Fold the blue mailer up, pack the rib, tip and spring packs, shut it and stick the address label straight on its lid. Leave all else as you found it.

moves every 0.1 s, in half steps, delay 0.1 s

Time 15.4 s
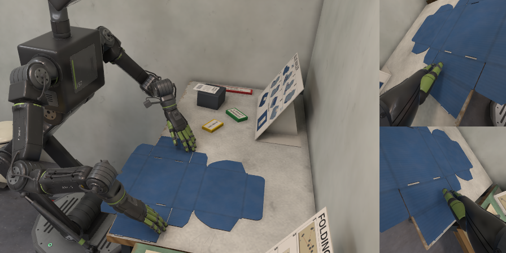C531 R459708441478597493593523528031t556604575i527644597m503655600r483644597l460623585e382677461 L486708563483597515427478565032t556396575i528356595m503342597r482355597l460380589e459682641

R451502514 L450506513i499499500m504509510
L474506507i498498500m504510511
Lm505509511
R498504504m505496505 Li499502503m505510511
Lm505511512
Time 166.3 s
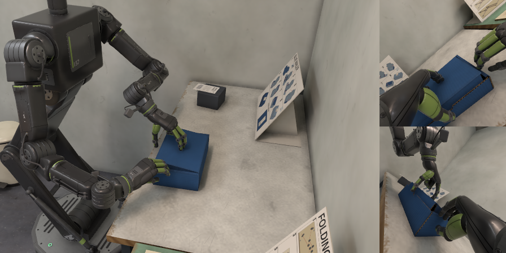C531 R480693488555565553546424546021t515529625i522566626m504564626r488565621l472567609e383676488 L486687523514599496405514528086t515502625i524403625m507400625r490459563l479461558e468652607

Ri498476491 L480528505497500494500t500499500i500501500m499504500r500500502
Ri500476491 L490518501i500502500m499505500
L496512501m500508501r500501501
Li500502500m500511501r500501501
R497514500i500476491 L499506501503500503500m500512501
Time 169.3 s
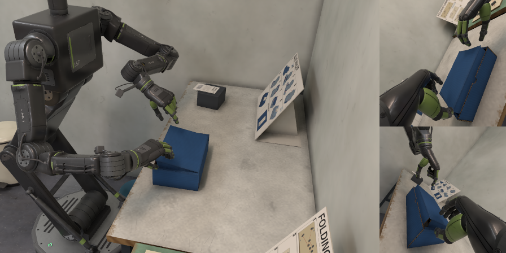C531 R480681492535583542552445565033t515523624i521571625m504571626r488572621l472574609e384671479 L486671547537592511429521568039t515489625i515413626m506457574r490460566l479461559e478641627

R507488520478486520500 L549486593542550481500t500491500i500512500e504428615
R506488522476486521500 L560496591542550481500t500492500i500512500e491430616
R506488522476486521500 L563502591542550481500t500492500i500512500e479434608
R506490522476486519500 L559502595542550481500t500498499i500505499
R507490523476486519500 L550500598542550478500t500501500i500502500
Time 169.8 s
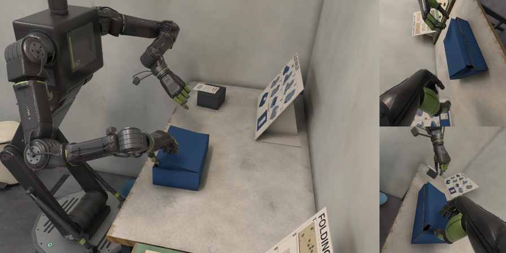C531 R482679496513596526550471582034t515523624i521571625m504571626r488572621l472574609e395664472 L502668572560577522470496595017t515475625i515430626m506457574r490460566l479461559e478622657

R508492527478486520500 L541502603544550477500t500498499i500504499
R510494532478486520500 L537502607545550475500t501489498i501512498m500500498r500500498l500500498
R508498536479486519500 L528504609545550475500t500499500i500501500m500499500r500500501l500500501
R508504541487490512500 L514512611544550477500t501494499i501505499m500500499r500500499l500500499
R506512543493496507500 L498518612544548477500t499503501i499495501m500500501r500500501l500500501
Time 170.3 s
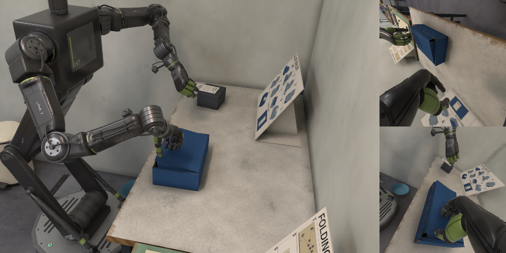C531 R483679503494600506542497591034t515523624i521571625m504571626r488572621l472574609e408657472 L512668600583554516510458590009t515471623i516437624m506456573r490460566l479461559e462610682

R504518537 L483524610542544478500t500502501
R503518524 L474526609539540478500
R501520513 L472530609539540478500
R500520506 L473532608539540478500
R499520501 L476534608541540477500
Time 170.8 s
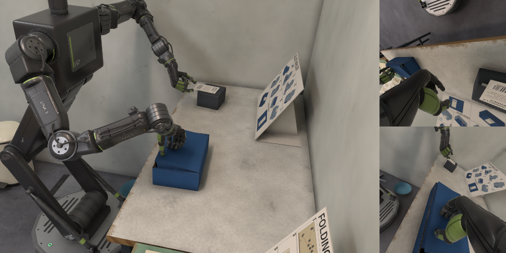C531 R485684510492600504541500591034t515522625i521571625m504571626r488572621l472574609e412658476 L507675630594534496529425560013t515473624i515434625m506456574r490460566l478461560e436606698

R497520500 L479538608541540477500e427482520
R497520500 L482538605539538478500e441482512
R500520500 L483540607538538477500
R500518500 L483540607540538475500
R499516499m500501500 L484536593535534479500
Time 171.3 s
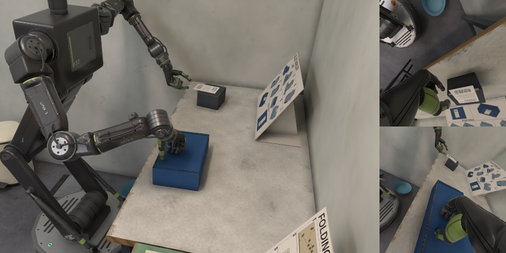C531 R485689511492600504541500591033t515522625i521571625m504570625r488572621l472574609e410660477 L502686658594520471526405518013t515473624i515434625m506456574r490460566l478461560e418601703

R497514497m500503501 L490518552520520490500
L496504514
R497514497
Rm500504501
hold
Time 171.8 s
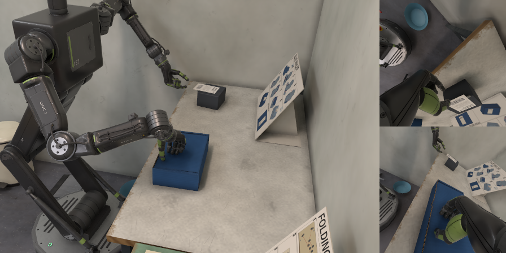C531 R485689511493600503541500591033t515522624i521571625m504570625r488572621l472574609e410660477 L500689668591518462520402503013t515473624i515434625m506456574r490460566l478461560e414600703

hold
Rt499500500m500504501 L502498496501500499500
L502498493
Rm499505502
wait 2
L526506487500498500500
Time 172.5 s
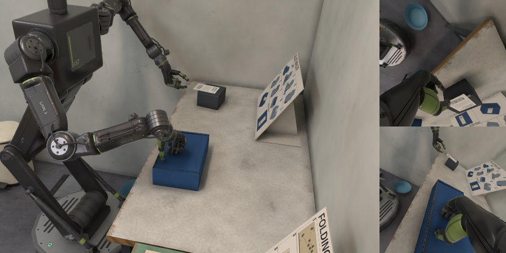C531 R485689511493600503541500591033t515522624i521571625m504570624r488572621l472574609e410660477 L500689667591517462520402502013t515473624i515434625m506456574r490460566l478461560e414601703

L551512476
Rm500505503 L557512473500498500500
Rt500500501m500506503 L548508478
L542502481
L535500482
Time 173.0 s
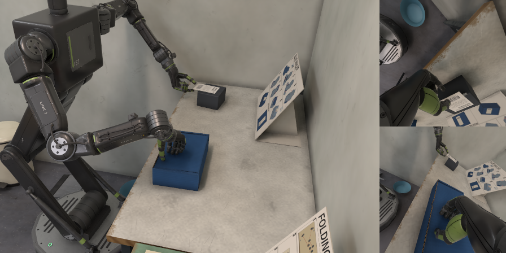C531 R485689511493600503541500591034t515522624i521571625m504570625r488572621l472574609e410660477 L511692663591517463520402503013t515473624i515434625m506456574r490460566l478461560e424605702

Rm500507503 L522500488
hold
hold
Rt499499500m500508503
hold
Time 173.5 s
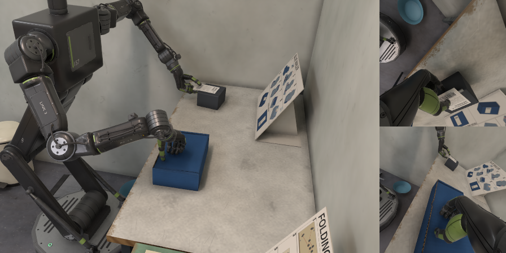C531 R485689511493600504541500591033t515523625i521571625m504570625r488572621l472574609e410660477 L515692661591517463520402503013t515473624i515434625m506456574r490460566l478461560e429606701

L500498497
Lt500494500i500504500
Rm499509503
Lt500494500
Rt499499500 Lt500495500i501504500
Rm499510503 Lt500496500i501504500
Lt500495500
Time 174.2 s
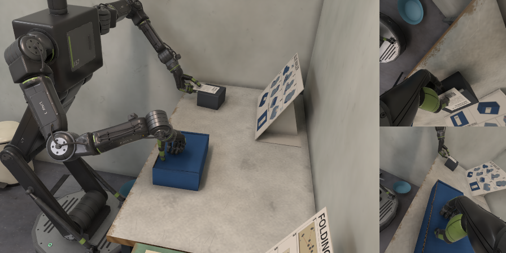C531 R485689511493600504541499591033t515523625i521571625m504570625r488572621l472574609e410660477 L515692660591517463520402503004t515466625i515438625m506456574r490460566l478461560e429606701

Lt500500499i500504500
Lt500501499i500504500
Rm499511503 Li500504500
Li500504500
Li501504500
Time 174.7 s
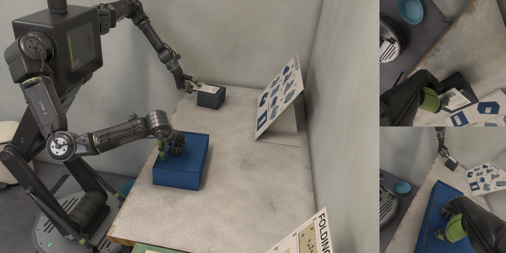C531 R485689511493600504541499591033t515523624i521571625m504570625r488572621l472574609e410660477 L515692660591517463520402503001t515466624i516444625m506456574r490460566l478461560e429606701

Rt499498500m500511503 Li501504500
Lt500496499i500503499
Rm500512503 Lt501491498i501507497m500500498r500500498l501500498
Rt499498500 Lt501486496i502511495m500500497r500500497
Lt501486496i502510496m500500497r500500497l501499497
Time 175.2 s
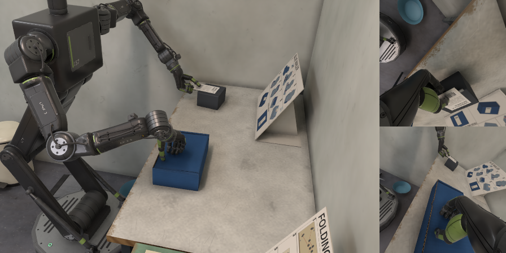C531 R485689511493600504541499591033t515523624i521571625m504570625r488572621l472574609e410660477 L516692660591517463520402503000t515465624i517451624m506456574r490460566l479461559e429606701

Lm500500497r500500497
Lm500500497r500500497l501500497
Rm499512503 Lm500500497r500500497l500500498
Lm500500497r500500497l500500498
Rm499513503 Lm500500497r500499497l500500498
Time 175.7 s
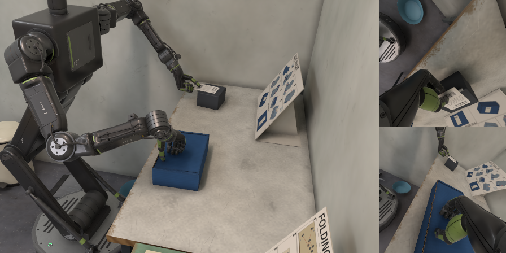C531 R485689511493600504541499591033t515523624i521571625m504571625r488572621l472574609e410660477 L516692660591517463519402503000t515463624i518452624m506456568r490460560l479460554e429606701

Lm500500497l500499498
Rt499497501 Lm500500497r500499498l500499498
Lr500499498
Rm500512504 Lm500499498l500499499
Lt502487496r500499499l500499499
Lr499499499
Rt499497500m500510503
Lr500499499
hold
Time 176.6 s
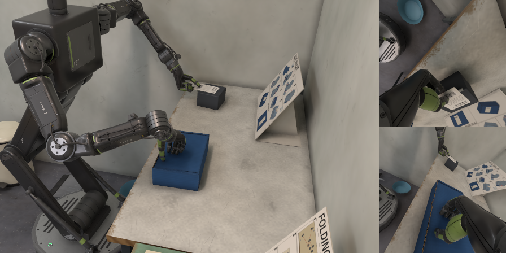C531 R485689511493600504541499591035t515522624i521571625m504573625r488572621l472574609e410660477 L516692660591517463519402503000t515463624i518452624m506455563r490457556l478458551e429606701

hold
Rm500509504
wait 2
R497510500 L496476501
R496506498m500509503 L493450501500498500500
R496500498t500500501 L486426494i501512495e463460507
R496496498t501502500 L481414476500500500500i502514494e460460506
R497492500 L480436442501498501500t502491497e476492506
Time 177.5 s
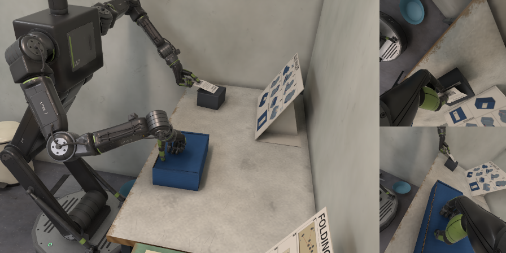C531 R485689511493600504541499591037t514520625i521571625m504573626r488572621l472574609e410660477 L514683660592517464520402503000t515460623i517450625m506455563r490457556l478458551e425600702

R497490500m500503501 L479468408
R499486501m500498499 L482486393500496500500
R499484499m500493498 L480494391499494501500
R500486497m500492497 L480494391
R502486496 L479494393500496500500
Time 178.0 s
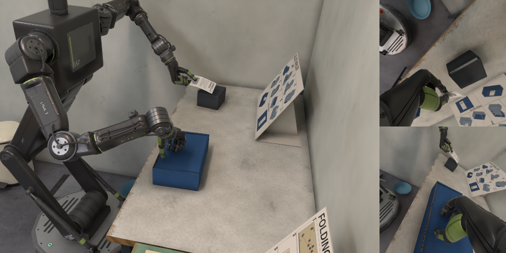C531 R485686511492600504541500591037t515522624i521571625m504577627r488572621l472574609e411659477 L510674638592519467522402503000t517461624i521451625m506455563r490457556l478458551e428604701

R502486496 L477496391501496501500
R502488496 L477496391501496501500
R505486493 L477496391500494503500e606538429
R510484491 L477498391e605536414
R515484489 L479496390500496500500
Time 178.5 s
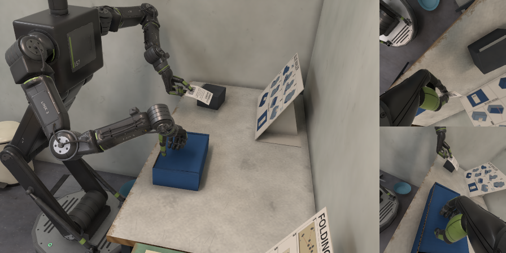C531 R486683510492600504541500591034t515522624i521571625m504572625r488572621l472574609e413658476 L505674609593521471523403504000t516461624i521451625m506455563r490457556l478458551e453613689

R516486488 L477496391501496501500t502490497
R515488487 L479498393501494501500
R515488487 L479498393
R516488488 L477496391500496503500
R516486488 L477496391500496503500
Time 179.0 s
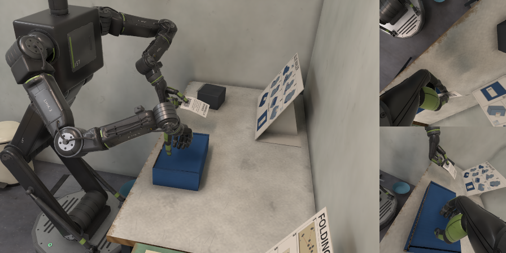C531 R491680507492600504541500591034t515522624i521571625m504572625r488572621l472574609e417654476 L500674580594521475523403504000t517461624i521451625m506455563r490457556l478458551e476624660

R516486488 L479496393501496501500e529518371
R516488488 L479498393501496501500t503490496i499513494
R516488488 L479496393499496501500
R516488491 L477496394499496501500
R516486491 L477496394501496501500t505489496i502511495
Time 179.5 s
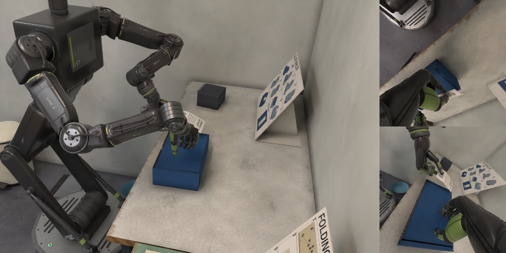C531 R496677503492600504541500591034t515522624i521571625m504572625r488572621l472574609e422650476 L495673550595523479525403505000t515461624i517451624m506455563r490457556l478458551e483629626

R518488490 L479496395501496501500
R518488490 L479496395499496501500
R516488491 L481496401499498501500
R509490495 L488496438
L494498481
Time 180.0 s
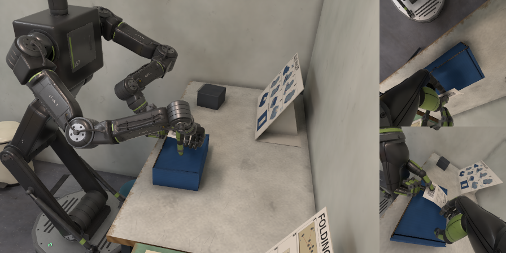C531 R501674500492600504541500591034t515522624i521571625m504572625r488572621l472574609e426646477 L491673522596524483525403505000t516462624i517451624m506455563r490457556l478458551e477631596

hold
hold
hold
hold
L498498504
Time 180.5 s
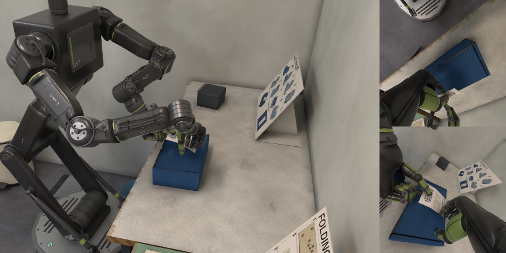C531 R501674500492600504541500591034t515522624i521571625m504572625r488572621l472574609e427645477 L490673519595524482526404506000t516462624i517451624m506455563r490457556l478458551e476631594

hold
hold
hold
hold
R504514537 L503520506500498508500
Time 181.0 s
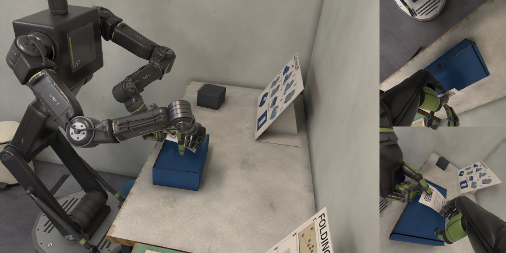C531 R501674500492600504541500591034t515522624i521571625m504572625r488572621l472574609e426645477 L490673520595524482526403505000t516462624i517451624m506455563r490457556l478458551e476631594

R509528570 L507542507499496517500
R512536586 L507546507498496515500
R511532578 L504536504498500510500
R504530550 L500520503500500506500
R500528518
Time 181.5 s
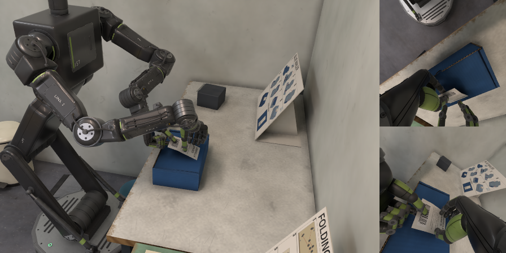C531 R504682517492600504541500591034t515522624i521571625m504572625r488572621l472574609e428650485 L491683521593534484535407507000t516462624i517451624m506455563r490457556l478458551e475635597

R499526501
R499526499
R499526501500502500500
R497528503
R496520501500500500500
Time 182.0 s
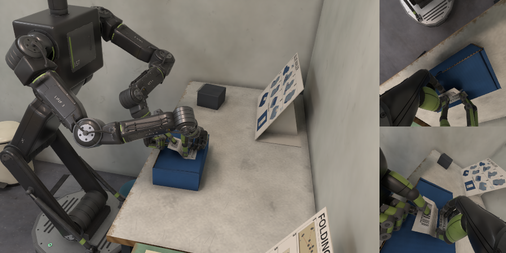C531 R504688518492600504541500591033t513523624i521571625m504571625r488572621l472574609e428652487 L491683521593535484536407507000t516462624i517451624m506455563r490457556l478458551e475636597

Lt503489497i502512495
Rt503499501
hold
hold
Rt503499501m499501502
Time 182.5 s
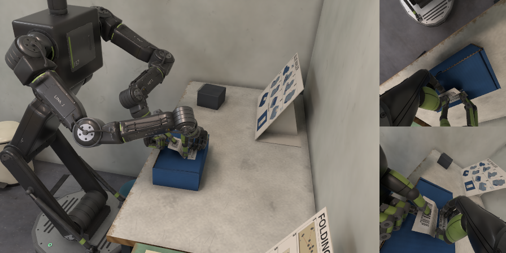C531 R504688518493600503541500591033t514523624i521571625m504571625r488572621l472574609e428652487 L491683521593534484536407507000t516462624i517451625m506455563r490457556l478458551e475636597

Lt503492497i502509496
Rt504499501m499502502 L500502500t501497499i501503499
Lt500501500i500499500
Rt504499500 L499502501t500503500i499497500
R494520500 L497500503t500505500i499495500
Rt504499500m500504501 L484498503t500509500i498488500m500501505r500502504l501502502
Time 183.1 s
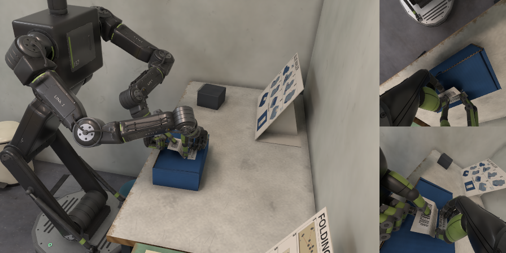C531 R504688518493600503541500591033t514522624i521571625m504570625r488572621l472574609e428652487 L491684521593534484536407507000t516464624i517450624m506455563r490457556l478458551e475636597

L470496505501502499500t500504500i498486500m500501504r500501503l501502505
Rt505499501 L463494507503502500500i498486500m500501508r500502507l500501504
Rm499504502 L463494509503500500500i499496501r500501504l500501503e490516495
Rm499504502 L464496508t499500500i500501501m500499504l500500502e485526495
L466496507501500499500m500500502r500500502e485522495
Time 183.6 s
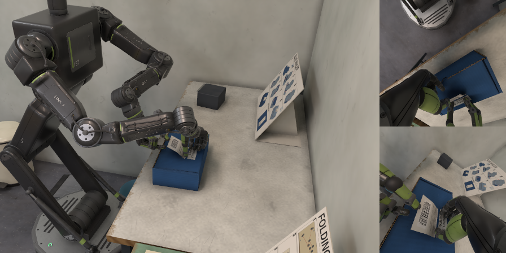C531 R505688517493600503541500591033t515523624i521571625m504571625r488572621l472574609e428652487 L483683522592535484536407505008t516469624i515434625m507457571r490460562l478461556e474638596

L478496506m500500502l500500502
Rm499504503 Lr500500502
Li500501500m500500502r500500502l500500502
Rt505498501m499505503 Lr500500502
R493516501t505496500i500502500m500508502r500502500l500502500 L500496506t500507500i500493500l501500501
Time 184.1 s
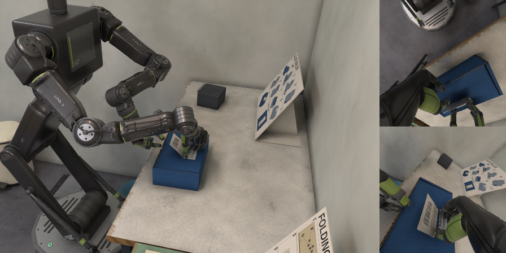C531 R505688518494600504541499591033t514522625i521571625m504570625r488572621l472574609e428652487 L479682523593534484535407505007t515469624i515437625m507457574r490460565l478461559e472640595

R486500502t505496500 L497488535t500519500i499481500
R474486504t506495500m500509502l500502500 L494480568500502500500t500521500i499479500
R457484509t502497500 L490476584t500515500
R447494513t497500500m500499499 L487474587i500494500
R460516509t496502500m500496498 L486474586
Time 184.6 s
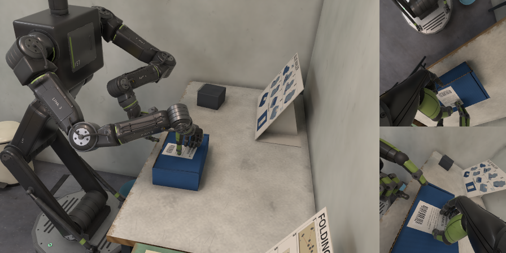C531 R499687518492600504541500591043t519518624i521573625m504579627r488574622l472576609e424654485 L478679536592535483536407504038t515490624i514416626m507457574r490460566l479461559e475640605

R486528505m500495499 L490476579
R500522500t498501500m500497499 L496484549
R499516499 L506492522
R492500500t498502500m500498500 L531482531
R482482500t499504499i500498499m500499500 L556466557
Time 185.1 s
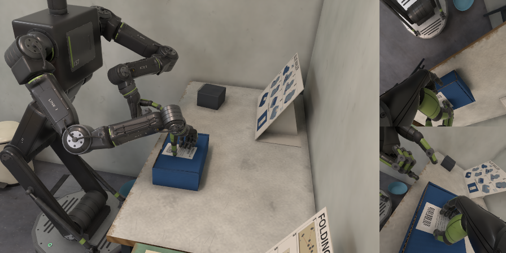C531 R495689520493600503541500591040t516519624i521573625m504575625r488574622l472576609e420657484 L477674550592534483536407504040t515491624i515415626m507457574r490460566l479461559e478639617

R463482507t500509499i500496499m500498500 L567458574
R450494513t500499500i500501500m500500501 L565454579
R463516509t500497501 L564454577
R486528502 L560458570501502499500
R499522501 L540474542
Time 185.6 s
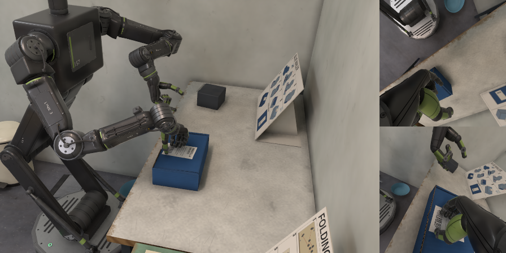C531 R487689521493600504541500591037t515521624i521573625m504573625r488574622l472576609e413661481 L495663570592535483536407504040t515491624i515415626m507457574r490460566l479461559e481628642

L515490514500500500500
Rm500502501
Rt500501500m500503501 L500500497
R497516497
Rm500503501
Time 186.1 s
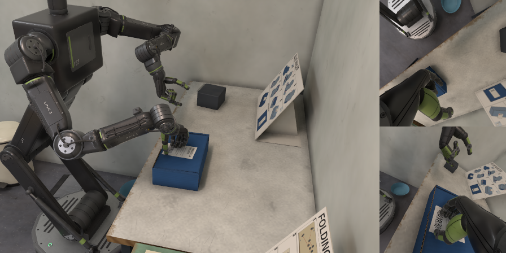C531 R487689521493600504541500591038t515520625i521573625m504572625r488574622l472576609e413661482 L498661573592535483536407504040t515491624i515415626m507457574r490460566l479461559e480624650

hold
hold
Rt499500500m500504502
L500500497
Rm499504502
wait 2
R497494497t499487500i500512500m499518502r500512500l500512500
R497472494t499480499i500516500m499522502r500515500l501513500
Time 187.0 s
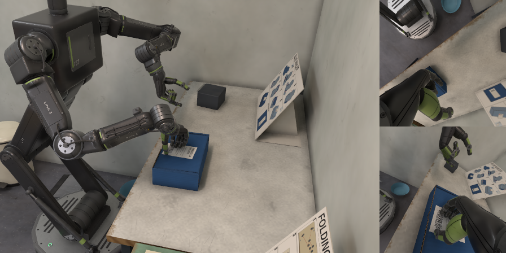C531 R487689521493600503541500591038t515520624i521574625m504573624r488574622l472576609e413661482 L498661573592535483536407504040t515491624i515415626m507457574r490460566l479461559e480625649

R495456480501504499500t500483500m500524500r500514500
R489452461503510495500t501493500m501506499
R482466433506516492500t501500500m501497499l499503499
R479480411508520490500m500493499
R480486400508522490500m500496500
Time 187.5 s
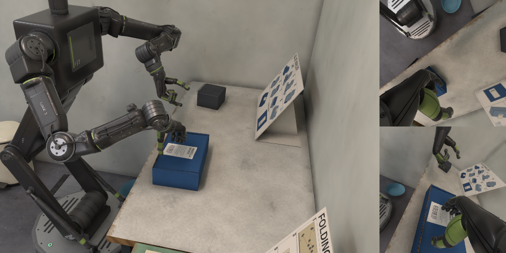C531 R485680510497600507549495587072t515503624i521589625m504592625r487590622l473590609e410659476 L498661573592535483536407504040t515491624i515415626m507457574r490460566l479461559e480625650

R483486400508522488500l500501500
R482488403508522488500
R480488403506522489500e452500476
R481486404506522489500
R481488404506522489500
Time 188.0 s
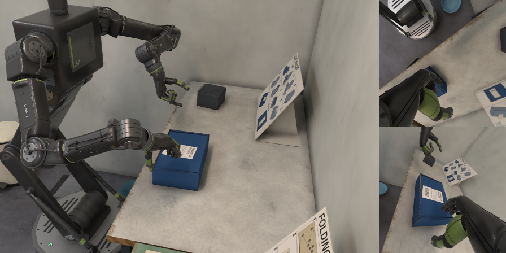C531 R481677483510599514565483574071t515504624i521589625m504590626r487590622l472592608e395659467 L498662573592535483536407504040t515491624i515415626m507457574r490460566l479461559e480625650

R480488403506522489500
R481488410506520492500
R487492444503514495500
R495496483
hold
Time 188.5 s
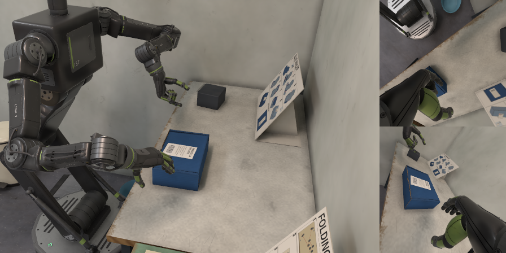C531 R478675463520597517575474561071t515504624i521589625m504590626r487590622l472592608e386657462 L498661573592535483536407504040t515491624i515415626m507457574r490460566l479461559e480625650

hold
hold
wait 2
R498496504
hold
hold
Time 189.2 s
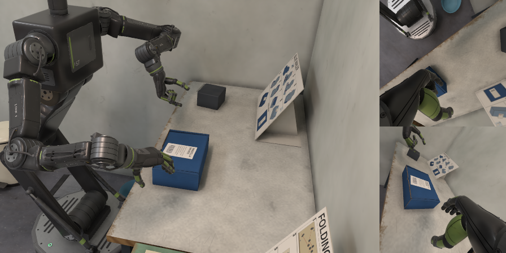C531 R478675463520597516575474561071t515504624i521589625m504590626r487590622l472592608e386657462 L498661573592535483536407504040t515491624i515415626m507457574r490460566l479461559e480625649

hold
hold
hold
hold
hold
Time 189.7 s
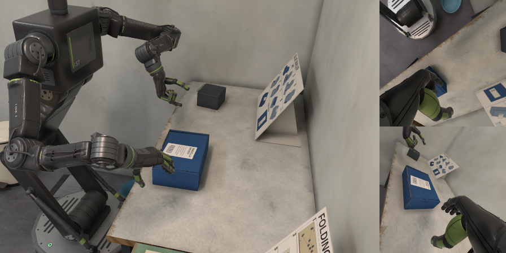C531 R478675463520597516575474561071t515504624i521589625m504590626r487590622l472592608e386657462 L498661573592535483536407504040t515491624i515415626m507457574r490460566l479461559e480625649

hold
hold
hold
hold
hold
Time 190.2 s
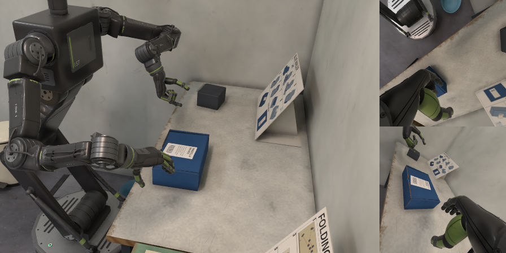C531 R478675463520597516575474561071t515504624i521589625m504590626r487590622l472592608e386657462 L498661573592535483536407504040t515491624i515415626m507457574r490460566l479461559e480625649

done
